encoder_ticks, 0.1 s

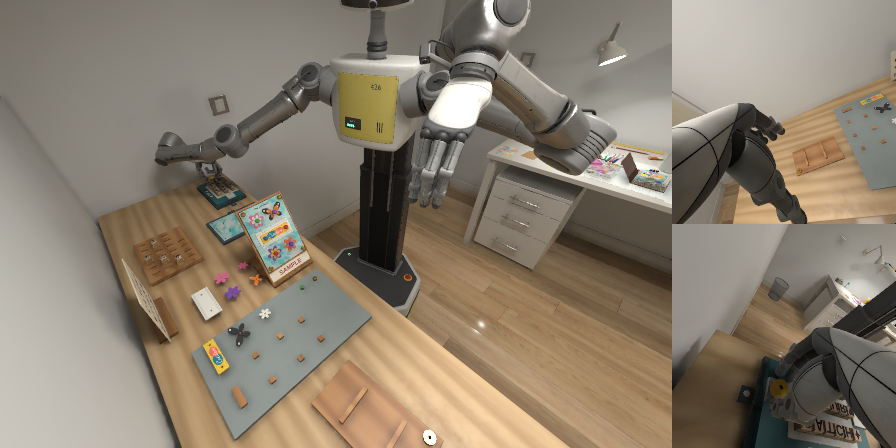R joints 49 38 101 39 -79 -109 136, 312 -746 50, 0 0 -100, -86 51 0, 31, tips 15 27 134, 26 75 136, 7 75 136, -11 44 69. L joints 55 71 -15 122 73 -103 50, 593 355 474, 0 0 -100, -100 0 0, 104, tips 9 10 133, 25 -112 135, 7 -113 135, -11 -113 131. Torso joints 796. Base. Camera 1017 443 712, -65 -43 -63, -52 85 -4
2603,2480,3197,2495,1148,810,3591,31,15,27,134,26,75,136,7,75,136,-11,44,69,2672,2858,1881,3432,2881,878,2619,104,9,10,133,25,-112,135,7,-113,135,-11,-113,131,796,0,0,2048

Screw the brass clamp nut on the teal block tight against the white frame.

2602,2481,3197,2495,1148,811,3590,32,14,27,134,25,75,136,7,74,136,-11,43,71,2672,2858,1881,3432,2881,878,2619,104,9,10,133,25,-112,135,7,-113,135,-11,-113,131,796,0,0,2048
